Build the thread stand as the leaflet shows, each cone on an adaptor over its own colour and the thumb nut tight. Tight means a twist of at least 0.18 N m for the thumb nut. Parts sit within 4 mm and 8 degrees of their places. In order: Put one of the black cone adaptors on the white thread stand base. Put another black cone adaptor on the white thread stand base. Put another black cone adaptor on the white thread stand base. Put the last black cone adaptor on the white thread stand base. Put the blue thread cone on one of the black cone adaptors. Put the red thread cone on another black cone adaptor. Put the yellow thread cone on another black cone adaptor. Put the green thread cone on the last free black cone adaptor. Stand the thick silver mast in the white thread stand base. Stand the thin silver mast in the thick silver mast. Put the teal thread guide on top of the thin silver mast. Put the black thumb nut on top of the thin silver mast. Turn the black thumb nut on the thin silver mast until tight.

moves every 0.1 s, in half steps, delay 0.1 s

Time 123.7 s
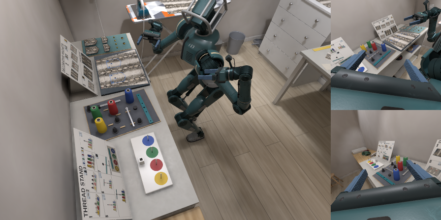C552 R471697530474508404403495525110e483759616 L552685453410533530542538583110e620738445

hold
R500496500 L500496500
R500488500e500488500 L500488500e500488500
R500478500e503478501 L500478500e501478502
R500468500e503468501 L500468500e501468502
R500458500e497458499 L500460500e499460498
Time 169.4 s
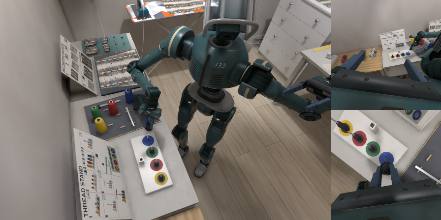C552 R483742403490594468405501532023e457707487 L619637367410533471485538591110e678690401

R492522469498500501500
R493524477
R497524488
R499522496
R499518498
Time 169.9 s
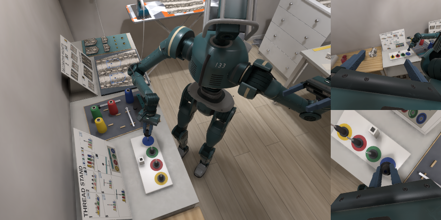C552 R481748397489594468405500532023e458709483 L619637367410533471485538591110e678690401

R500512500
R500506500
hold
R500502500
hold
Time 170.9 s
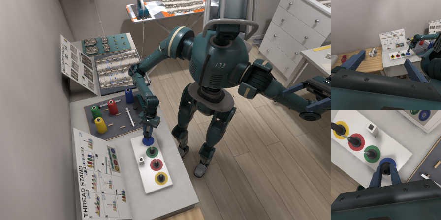C552 R481752397489594467405500532023e459710484 L619637367410533471485538591110e678690401

R500544500
R500546500
R502542499
R502532499
R500524500
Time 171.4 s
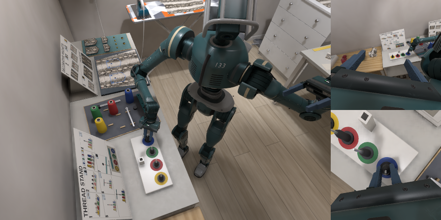C552 R481764397489594468405500532023e462713486 L619637367410533471485538591110e678690401

R500516500
R500508500
R500504500
hold
hold
R500500500
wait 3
R500500500500500500517
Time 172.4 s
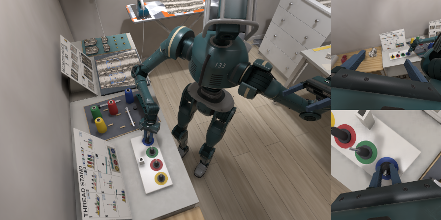C552 R481766397489594467405500532023e463714486 L619637367410533471485538591110e678691401

hold
hold
hold
hold
hold
R501492502
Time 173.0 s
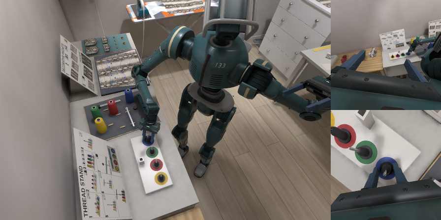C552 R481766397489594467405501532040e463714486 L619637367410533471485538591110e678690401

R501480504
R500456506
R496434512502502499500
R484416524502508499500
R469410536502516499534
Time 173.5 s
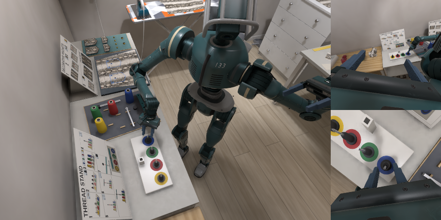C552 R480752400489594468406501535040e459710487 L619637367410533471485538591110e678690401

R450418554502524499500
R436430571504532499500
R427448587504538499500
R427464598503542497500
R431478607503542497500
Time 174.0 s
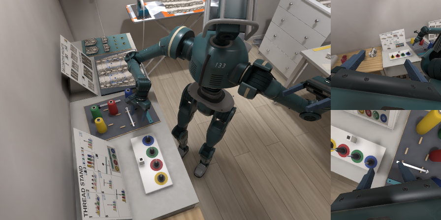C552 R464735418482595474419501559072e453700500 L619637367410533471485538591110e678691401

R437488611504542499500
R447496611504542499500
R458502611503542497500
R467508612503542497500
R473512612503542497500e529328534
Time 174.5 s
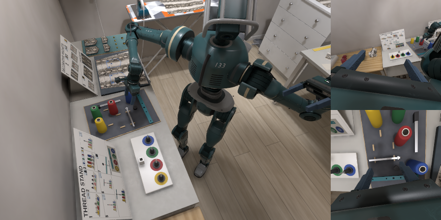C552 R450733449476596485449501586074e453669528 L619637367410532471485538591110e678691401

R481518609502544495500
R487522604500546496500
R494524582501536497500
R496518549502524499500
R499510524502512499500
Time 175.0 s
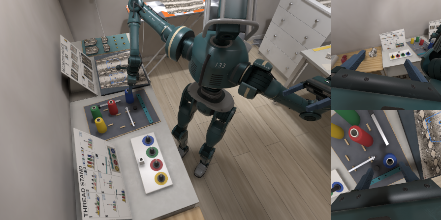C552 R446738475476597496485500599074e461635534 L619637367410532471485538591110e678691401

R499504509502504499500
hold
hold
R499502498
R499512498
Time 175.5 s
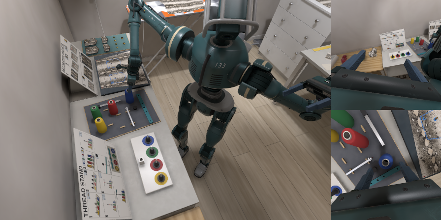C552 R446739477476597498488500599074e462635534 L619637367410533471485538591110e678690401

R497522499
R494538500
R488552498
R488552498
R489542500498500501500
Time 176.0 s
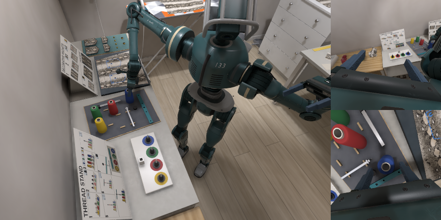C552 R444749477476597498488499599074e458643533 L619637367410533471485538591110e678690401

R493526498
R497514499
R498506501
hold
hold
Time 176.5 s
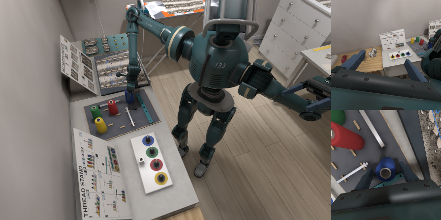C552 R443754477476597497488500599074e457649533 L619637367410533471485538591110e678690401

R499500498500500500460
R499500498500500500460
R500500500500500500460
R500500500500500500460
R500500500500500500460
R500500500500500500490
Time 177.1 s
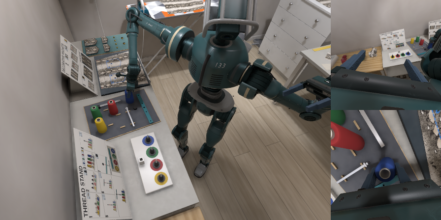C552 R443754477476597497488500599050e457649533 L619637367410533471485538591110e678690401

R500500500500500500490
R500500500500500500490
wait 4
R501490497
R502476493500498500500
R500456474500490500500
R502442452500480500500
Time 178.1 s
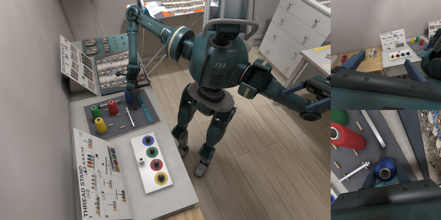C552 R443751475476597497487500599049e457648533 L619637367410533471485538591110e678690401

R508440422500468500500
R513446398500460500500
R520456389500458500500
R530466385500456500500
R538472384500456500500
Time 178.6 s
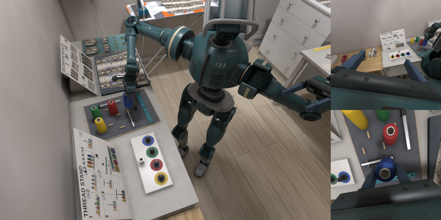C552 R446736450479597489454500589049e454661530 L619637367410533471485538591110e678690401

R547476385500458500500
R557482389500460500500
R565484392500458500500
R573486398498458501500
R581490406498458501500
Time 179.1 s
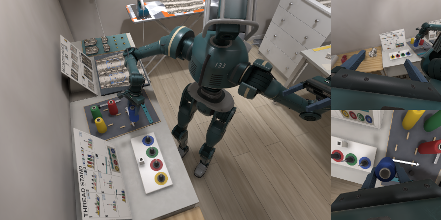C552 R461731419485597481422500563049e450695502 L619637367410533471485538591110e678690401

R581494416498458501500
R576498427500460500500
R557502449499470498500
R534504471499482498500
R515502490
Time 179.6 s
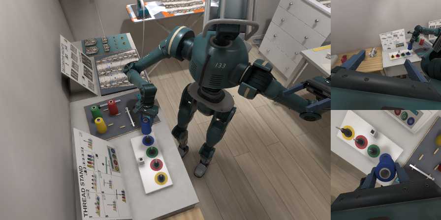C552 R480730400493597477406501533049e454702476 L619637367410533471485538591110e678690401

hold
hold
hold
R499508498
R499518496
R498532494498500501500
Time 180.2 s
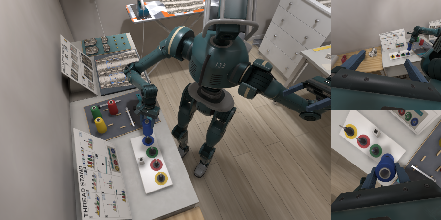C552 R482731399493597477405501532049e454703475 L619637367410533471485538591110e678690401

R497546493
R497552497
R500554500
R500550500
R500542500
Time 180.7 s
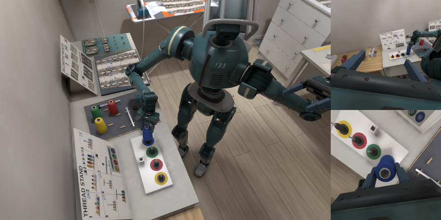C552 R481745398493597476405501532049e457707479 L619637367410533471485538591110e678690401

R500532500
R500524500
R500514500
R500506500
R500504500
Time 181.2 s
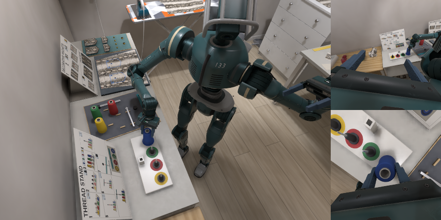C552 R481752398493597476405501532049e458709480 L619637367410533471485538591110e678690401

hold
hold
R500500500
hold
hold
hold
R500500500500500500516
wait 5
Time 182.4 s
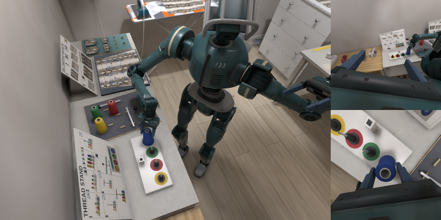C552 R481752398493597476405501532061e458709480 L619637367410533471485538591110e678690401

hold
hold
R501492502
R501482504
R498464505
R491450510500504500500
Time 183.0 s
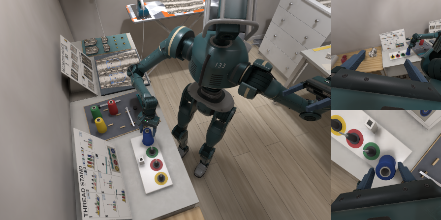C552 R481750398493597476405501532065e458708480 L619637367410533471485538591110e678690401

R470446523500514500500
R446452537498522501500
R420466549496532501500
R403480560496540501509
R400490568499542503500
